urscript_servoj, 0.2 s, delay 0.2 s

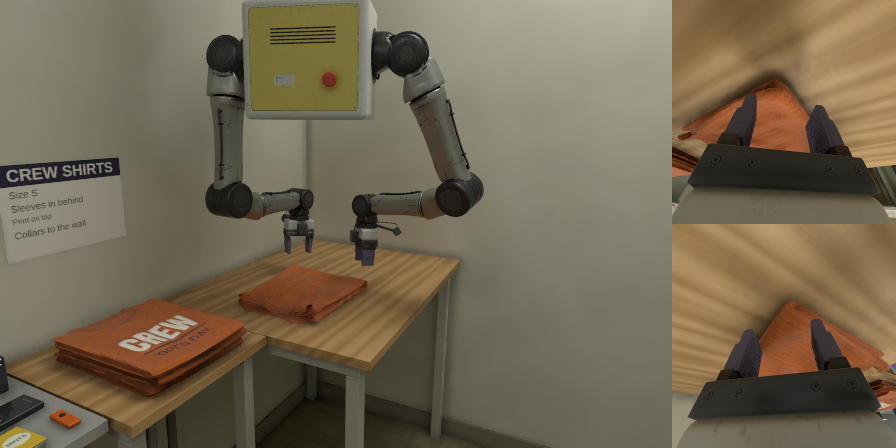R joints 3 27 -58 104 21 -84 -57, 232 -109 875, -7 2 -100, -90 -42 6, 62. L joints -9 3 -21 98 0 -93 -125, 299 130 876, -8 2 -100, 55 -83 -6, 62. Torso joints 607. Base. Camera -1186 -304 1302, 96 19 -21, 20 -98 1
servoj([0.0450, 0.4710, -1.0178, 1.8201, 0.3579, -1.4598, -0.9905]) # right
rq_move(87) # right
servoj([-0.1574, 0.0540, -0.3646, 1.7043, 0.0015, -1.6175, -2.1823]) # left
rq_move(86) # left
set_torso([0.607])
set_base([0.000, 0.000, 0.0000])

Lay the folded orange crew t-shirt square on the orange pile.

servoj([0.0793, 0.4016, -0.9269, 1.7120, 0.5468, -1.5380, -0.9495]) # right
servoj([-0.0655, -0.0407, -0.3403, 1.5630, -0.0466, -1.7815, -2.0522]) # left
